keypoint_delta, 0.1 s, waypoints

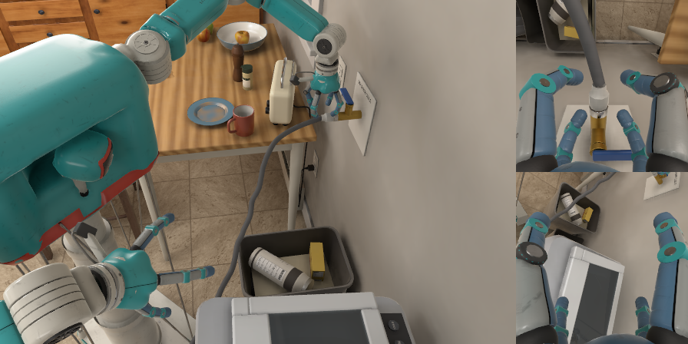R -146 546 361, 38 65 66, 92 -23 -30, 126, tips 0 -73 123, 72 0 123, 0 72 123, -72 0 123. L 180 706 1002, 1 100 3, -82 -1 58, 56, tips 0 35 123, 35 0 123, 0 -35 123, -35 0 123. Camera 1740, -1 69 72, 100 1 0

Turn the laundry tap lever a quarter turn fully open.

R500500500500500500499499500 L494477540552508505555480498t500500500i501500500m500500500r500500500
